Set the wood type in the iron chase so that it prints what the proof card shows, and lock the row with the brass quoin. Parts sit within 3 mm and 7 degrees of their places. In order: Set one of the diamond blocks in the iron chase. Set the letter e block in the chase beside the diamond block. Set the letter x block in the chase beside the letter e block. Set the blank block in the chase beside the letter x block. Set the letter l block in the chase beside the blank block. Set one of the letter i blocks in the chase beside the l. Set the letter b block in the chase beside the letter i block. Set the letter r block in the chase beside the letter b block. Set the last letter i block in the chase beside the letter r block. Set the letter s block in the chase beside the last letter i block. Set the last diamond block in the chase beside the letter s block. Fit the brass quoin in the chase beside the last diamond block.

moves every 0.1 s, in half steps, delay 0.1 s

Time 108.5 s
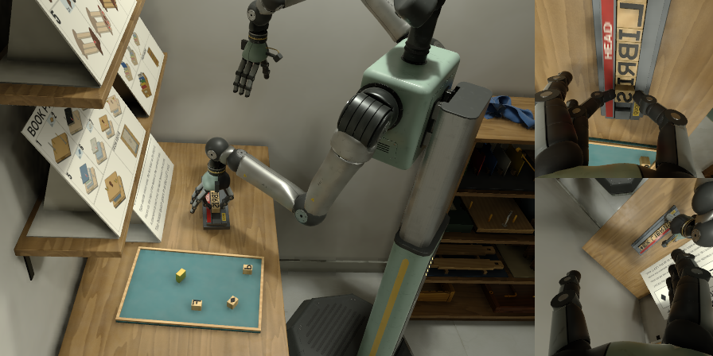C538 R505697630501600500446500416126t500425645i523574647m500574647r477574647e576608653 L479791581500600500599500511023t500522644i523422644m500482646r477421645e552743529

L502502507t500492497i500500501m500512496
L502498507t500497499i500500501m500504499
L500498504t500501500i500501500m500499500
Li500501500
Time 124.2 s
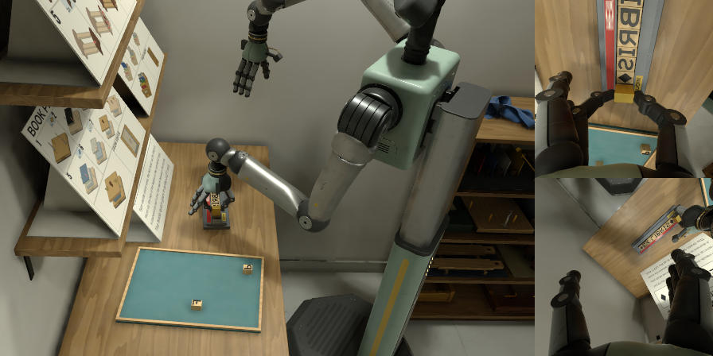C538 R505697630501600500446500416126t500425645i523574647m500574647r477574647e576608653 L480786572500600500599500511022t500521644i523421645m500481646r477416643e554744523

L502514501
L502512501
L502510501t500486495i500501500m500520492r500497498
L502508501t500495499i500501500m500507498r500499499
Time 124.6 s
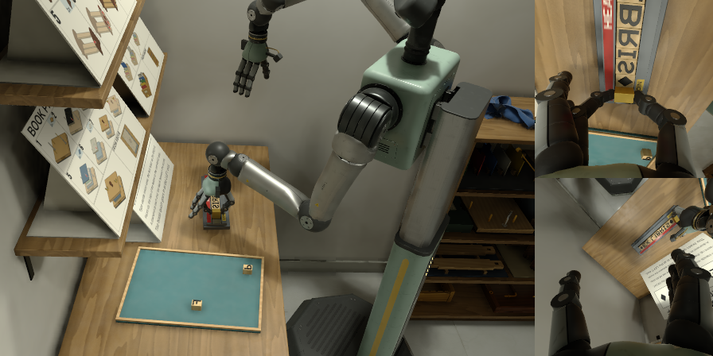C538 R505697630501600500446500416126t500425645i523574647m500574647r477574647e576608653 L480789572500600500599500511022t500521644i523421645m500481646r477416643e555744524

L502506501t500501500i500499500m500499500r500499500
Li500499500
Lt500501500r500498499
Lt500501500m500499500
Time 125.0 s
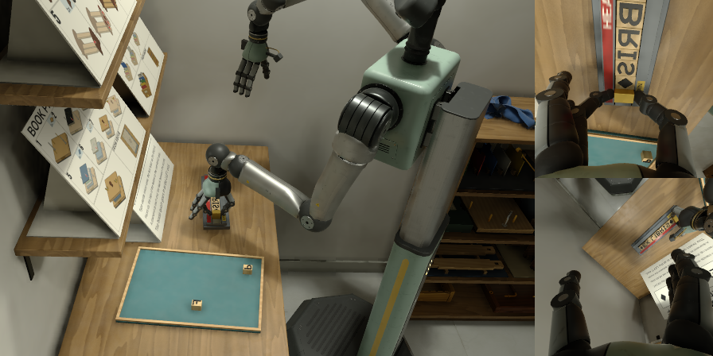C538 R505697630501600500446500416126t500425645i523574647m500574647r477574647e576608653 L480790572500600500599500511026t500523645i523421645m500479646r477416643e555744524

Lt500503500i500496498m500497500r500496498
L503498499t500504500m500495500
Lt500504500m500497500
Lt500502500i500492495m500498500r500493495
L503498499t500501500i500487492m500499500r500494496
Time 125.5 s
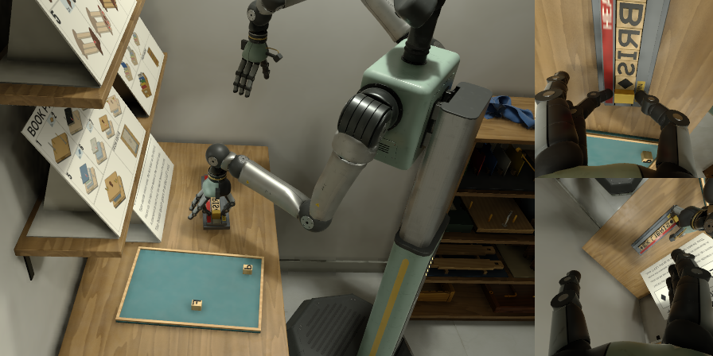C538 R505697630501600500446500416126t500425645i523574647m500574647r477574647e576608653 L480790572500600500599500511033t500526645i523418643m500476646r477414642e555744524

Li500487491r500489492
L501498498t500501500i500487491r500491494
Li500491493r500489491
Li500493495m500499500r500492493
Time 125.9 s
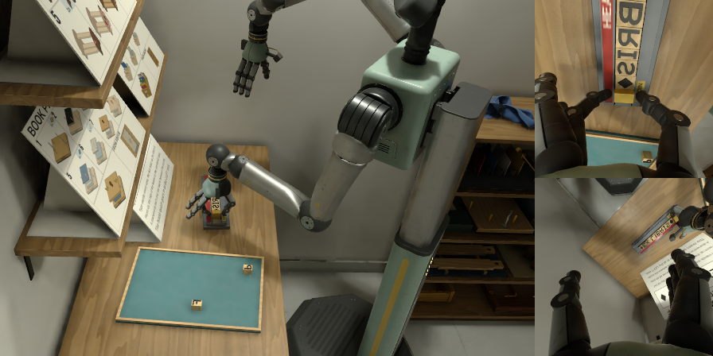C538 R505697630501600500446500416126t500425645i523574647m500574647r477574647e576608653 L480790572500600500599500511034t500527645i523405635m500475646r477406637e555744524

L503486499t500501500m500498500r500493494
L504466500t500501500i500498498
L511450504t500503500m500497500
L524444509
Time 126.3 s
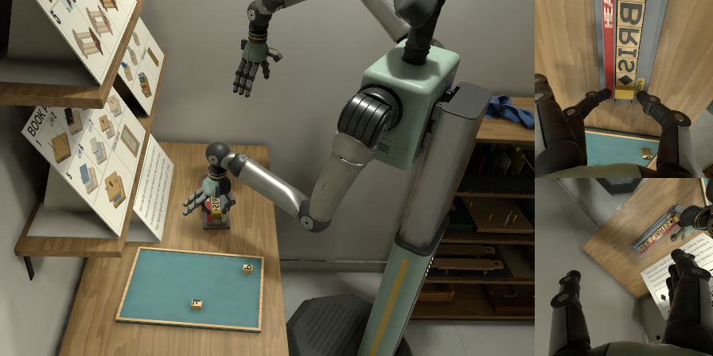C538 R505697630501600500446500416126t500425645i523574647m500574647r477574647e576608653 L480787572500600500599500511037t500528645i523398630m500473646r477398629e555744523

L546456515t500504500m500496500
L570476524t500504500
L587488530m500497500
L591492531t500505500m500496500
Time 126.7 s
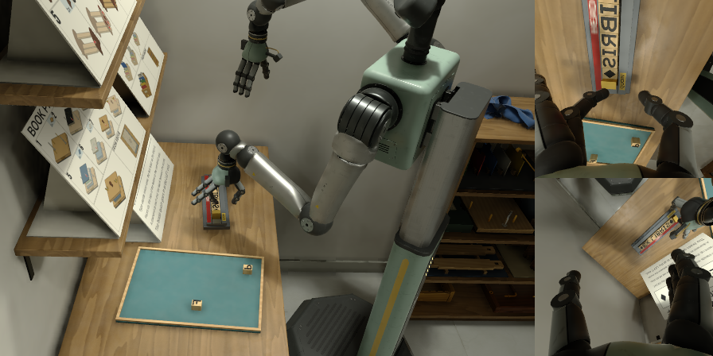C538 R505697630501600500446500416126t500425645i523574647m500574647r477574647e576608653 L489778575500600500599500511043t500531645i523398629m500470646r477397629e557745520

L591492531
L589492531t500506500m500495500
L579494527t500503500m500497500
L563496521t500504500m500496500e507500488
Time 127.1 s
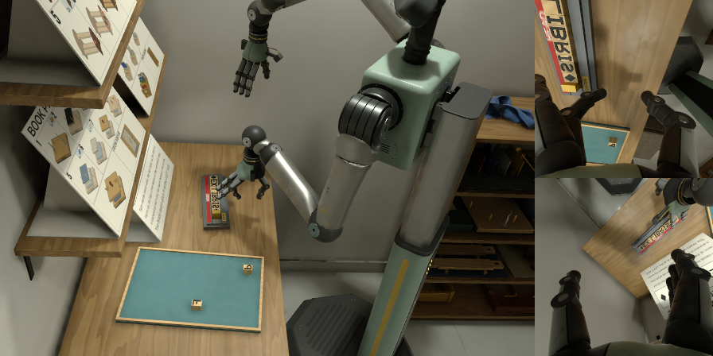C538 R505697630501600500446500416126t500425645i523574647m500574647r477574647e576608653 L509777582499600500599501511051t500535645i523398629m500466646r477397629e562746515

L539496515
L519498507
hold
hold
